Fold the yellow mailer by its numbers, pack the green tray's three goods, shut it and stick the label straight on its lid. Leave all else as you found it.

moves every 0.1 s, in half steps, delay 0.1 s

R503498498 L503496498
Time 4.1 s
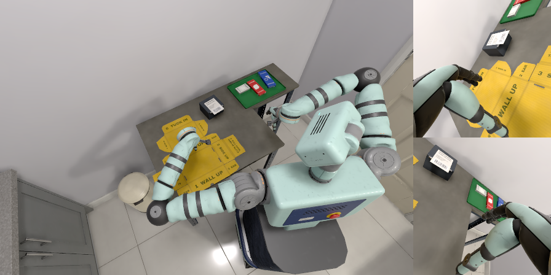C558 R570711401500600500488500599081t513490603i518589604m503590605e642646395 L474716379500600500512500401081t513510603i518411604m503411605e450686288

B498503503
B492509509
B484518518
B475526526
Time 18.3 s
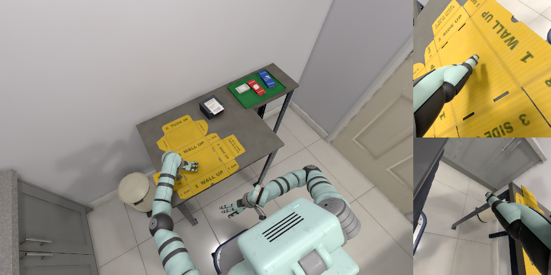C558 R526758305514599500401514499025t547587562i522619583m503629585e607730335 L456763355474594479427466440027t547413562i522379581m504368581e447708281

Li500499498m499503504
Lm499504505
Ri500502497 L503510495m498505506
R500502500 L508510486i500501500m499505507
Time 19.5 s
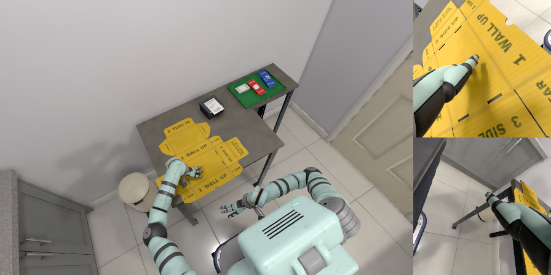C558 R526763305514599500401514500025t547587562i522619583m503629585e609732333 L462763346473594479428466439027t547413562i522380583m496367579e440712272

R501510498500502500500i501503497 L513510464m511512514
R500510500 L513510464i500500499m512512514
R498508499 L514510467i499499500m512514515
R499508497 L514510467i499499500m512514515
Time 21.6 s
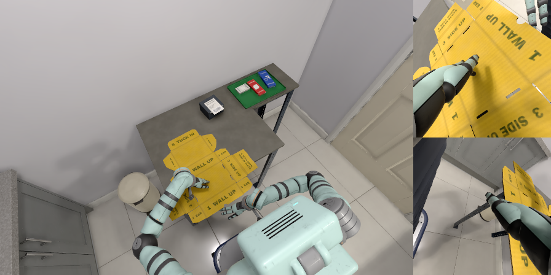C558 R526772305514599500401514500025t547587562i523620581m503629585e611734329 L470757332468593479426462445015t547413562i522380581m513390600e433711265

L447490596503542520500m493485489e553474573
L451500587504538518500m493490491e559478563
L460510572506530515500m496492492e558480555
L477524542504518509500
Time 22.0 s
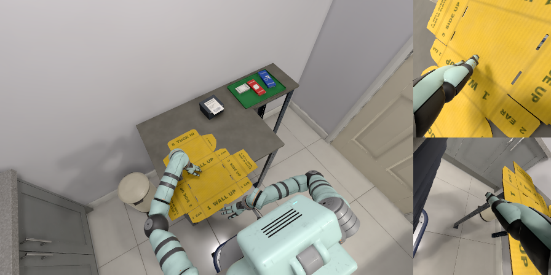C558 R526772305514599500401514499025t547587562i523620581m503629585e611735330 L459755351454588490419454465022t547413562i522380581m507377592e444705280

R499498502 L489534515m499497497
R486498522 L496524503
R474494543 L501518498501500503500
R478464540 L500514500m501502502
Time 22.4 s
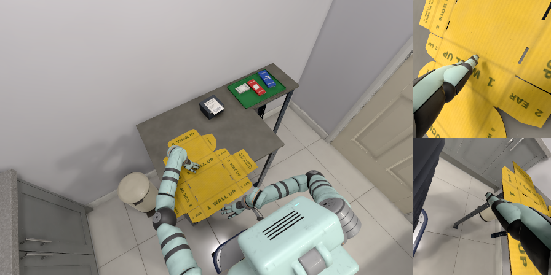C558 R525771306514599500401514499025t547587562i523620581m505629586e611734330 L454759359450587498417451473025t547413562i522380581m504370584e450705285

R489432524m492501498
R493418517m490502498 Lm510503505
R490414517m489503497e473462540 Lm511503505
R487416523m489504496 Lm513504505
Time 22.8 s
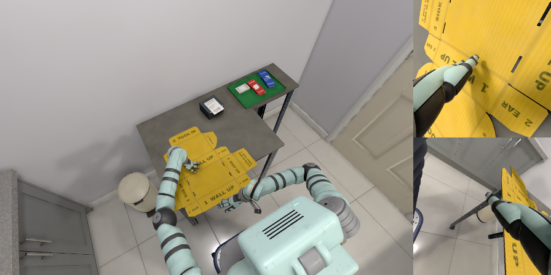C558 R522762311514599500401514498023t547587562i523620582m511626588e606727338 L454760360451587499417453471026t547413562i522380581m494369581e450705285

R483420530m489504496 Lm514505507
R480422537m489503496 Lm515505507
R476426539m491502496 Lm515505507
R474430543m493499500 Lm516507508
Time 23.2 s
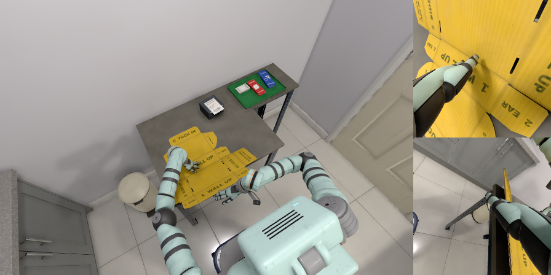C558 R519745316514599500401514498025t547587562i523620582m505629585e600716347 L454760360451587499417453471026t547413562i522380581m495368581e449705285

R474432547m496498501e476452523 Lm516507508
R472436551m497502496 Lm517508509
R471446548m497504494 Lm517509509
R481466530m498505492 Lm517510510
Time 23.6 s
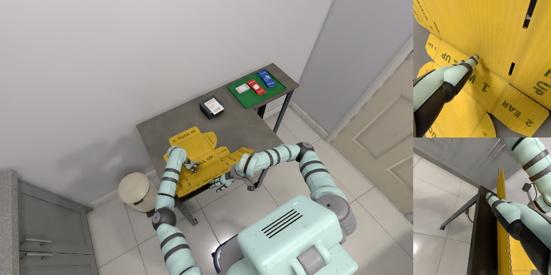C558 R513729328515599500401515499023t547587562i523620582m499626589e595705353 L454760360451587499417453470026t547413562i522380581m498369582e449705284

R495490504m499504492 Lm518510510
R512514479m500504493 Lm516510510
R521532462m501503494 Lm516511510
R524542456m502503494 Lm516512511
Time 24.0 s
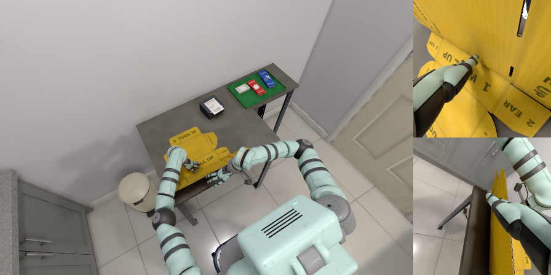C558 R511727330515599500401515499025t547587562i523620582m498629584e594703353 L455760360452588499417454470026t547413562i522380581m502369583e449705284

R524546456m502501498e518546480 Lm516513511
R523548458m503500500 Lm516513511
R520546463m503500501
R511528476500500500500m504500502 Lm516513511
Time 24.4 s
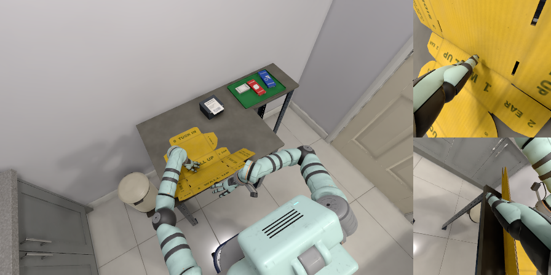C558 R516736322514599500401514499026t547587562i523620582m500631580e598711350 L455760360452588499417454470025t547413562i522380581m503370584e449705284

R503508490m503499502
Rm502499502 Lm514514512
Rm501499502
hold
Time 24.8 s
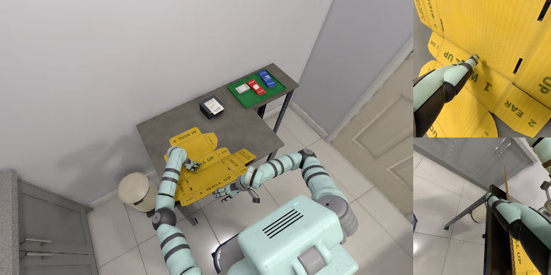C558 R518741318514599500401514499025t547587562i523620582m506630583e599715348 L455759360452588499416454470025t547413562i522380581m505370584e449705284

Rm499499501 Lm513515513
R498498499 Lm512515513
R497498501m498499501
Rm497500501
Lm511515513
Rm497499501
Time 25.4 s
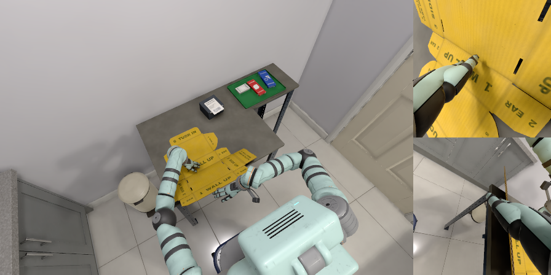C558 R518741318514599500401514499025t547587562i523620582m506629585e599715348 L455759360452588499416454470025t547413562i522380581m505370585e449705284

Rm497500500
R505484487500502500500
R516462468502504501500m498500500
R508458477501516507500m499500500 L490496490m510515512
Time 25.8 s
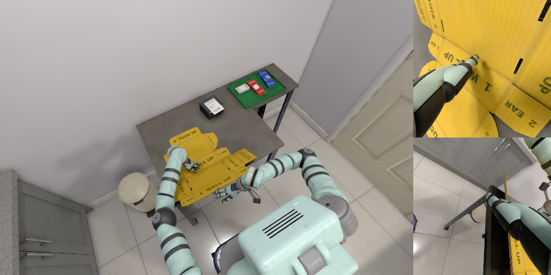C558 R519740317514599500401514500025t547587562i523620582m503629586e599714348 L455759360452588499416454470025t547413562i522380581m505371585e449705284

R482474515501536514500 L480464487
R468504546502548517500m501501499e503528486 L469442482496500507500m505513510
R467540555504546514500 L462438479500496500500m496500501
R472562555504542509500 L450456463504484489500m492489491
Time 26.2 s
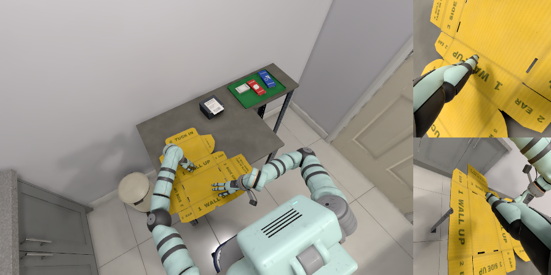C558 R515737321504600499404504527025t547587562i523620582m502629586e599713349 L450751358450587498417452471018t547413562i523380581m514385597e445703283

R471568557505540507500m501500500 L433484440509468475500m491487490
R471572552505536507500 L420504426511456467500m493490491
R472572542507530508500 L418512422513454464500m496495495
R478568531507524508500 L424514426513454464500m498498497
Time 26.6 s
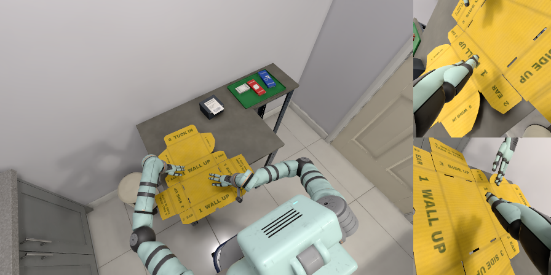C558 R509752334498600501415498553025t547587562i523620582m503629585e599724342 L435749345469595494420471447024t547413562i522380581m505372587e431705268

R489564517507514508500 L432516433513454464500
R496560507509506509500 L439526453517454466500m500498497
R497558505509504509500 L449542481524456470500
R495558504507504508500 L462562515529458473500
